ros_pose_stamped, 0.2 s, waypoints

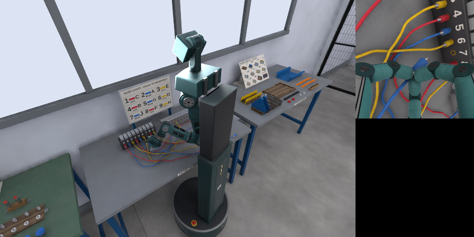R 333 170 80, 65 3 -76, 41 -85 32, 5, tips 0 -12 137, 8 4 133, -10 6 137. Base. Camera -491 653 1030, 57 -55 -62, -73 -68 -8
pose: {position: {x: 0.3325, y: 0.1699, z: 0.0799}, orientation: {x: 0.901, y: 0.258, z: 0.339, w: 0.082}}
gripper: {position: 0.0045}
thumb: {thumb_x: 0.0000, thumb_y: -0.0119, thumb_z: 0.1366}
index: {index_x: 0.0075, index_y: 0.0044, index_z: 0.1332}
middle: {middle_x: -0.0095, middle_y: 0.0055, middle_z: 0.1372}
base: {forward: 0.0000, left: 0.0000, turn_left: 0.000}

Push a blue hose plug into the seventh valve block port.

pose: {position: {x: 0.3621, y: 0.1487, z: 0.0761}, orientation: {x: 0.916, y: 0.182, z: 0.339, w: 0.115}}
gripper: {position: 0.0000}
thumb: {thumb_x: 0.0000, thumb_y: -0.0090, thumb_z: 0.1341}
index: {index_x: 0.0075, index_y: 0.0045, index_z: 0.1335}
middle: {middle_x: -0.0037, middle_y: 0.0026, middle_z: 0.1332}
